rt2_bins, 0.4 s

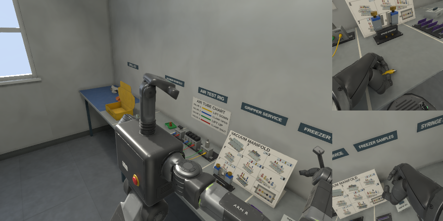R 513 -445 371, 39 67 -64, 87 -49 1, 8, tips 17 31 106, 18 64 108, 6 43 74, -10 41 66, -21 39 59. L 292 16 -2, -7 -45 -89, -99 14 1, 0, tips 18 -35 106, 20 -56 108, 7 -44 66, -9 -41 58, -21 -40 53. Base. Camera -355 -566 924, 56 72 -41, 80 -60 3

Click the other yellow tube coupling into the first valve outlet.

0 128 128 128 128 128 128 235 128 128 128 128 128 128 128 128 128 128 128 128 128 128 128 139 139 177 127 130 153 255 128 128 128 128 128 128 128 127 126 127 128 127 128 128 127 128 128 128
